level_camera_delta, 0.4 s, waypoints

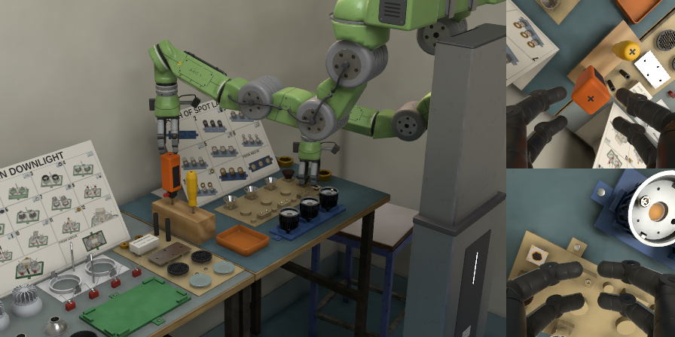R 179 937 2075, 1 100 -1, -20 -1 -98, 13, tips 18 -14 131, 18 14 131, -18 14 131, -18 -15 131. L -232 739 1899, 0 100 0, 6 0 -100, 52, tips 18 34 147, 18 -34 147, -18 -34 146, -18 34 147. Base. Camera 995, 0 39 92, 100 0 0

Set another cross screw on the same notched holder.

R493520505501500501499t500501499i500500500m500500500r500500500 L502499499500500500501t500500500i500499500m500499500r500500500
